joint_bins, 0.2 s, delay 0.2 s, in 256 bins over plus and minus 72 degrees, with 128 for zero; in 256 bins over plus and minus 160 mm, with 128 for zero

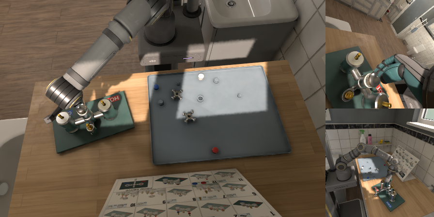R joints 3 48 -47 70 4 84 107, 421 -303 970, 9 6 -99, -85 -51 -11, 0, tips 19 47 97, 20 51 106, 5 48 105. Torso joints 538. Base. Camera 747 -16 1600, -42 0 -91, 7 100 -3

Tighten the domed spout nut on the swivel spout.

126 126 128 129 126 127 125 0 128 124 130 128 132 129 128 131 129 128 128 128 128
